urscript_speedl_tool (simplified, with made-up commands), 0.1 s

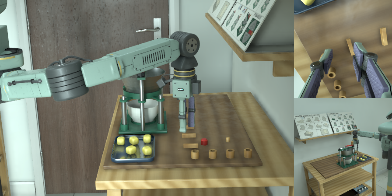R 101 490 1346, 1 100 2, 33 -2 94, 38. Base. Camera 589, -1 29 96, 100 3 0

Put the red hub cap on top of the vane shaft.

speedl(in_tool([-0.029, 0.146, 0.083, 0.12, 0.04, -0.31]), a=5)
rq_move(174)
set_base([0.000, 0.000, 0.00])
